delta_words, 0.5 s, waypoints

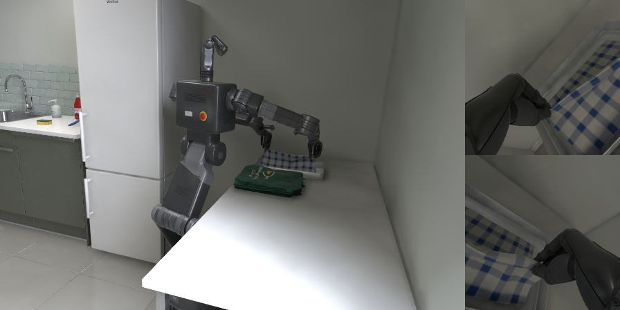R 505 526 1978, 5 99 12, 40 -13 91, 0, tips 17 35 126, 23 50 126, 3 50 127, -13 47 121, -28 49 110. L 242 507 2072, 9 99 13, -58 15 -80, 0, tips 16 -39 126, 20 -51 126, 4 -47 126, -13 -47 122, -28 -49 110. Base. Camera 1450, 1 26 96, 100 -4 0

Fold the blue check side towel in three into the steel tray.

R right 10 down 30 away 30 tipnear 1 ccw 1 close 1t499523492i497489495m502492496r500500500l500500500 L right 10 down 30 away 40 tipnear 1 ccw 2t501478492i499512496m501506497r500499499l500500500 B500500500
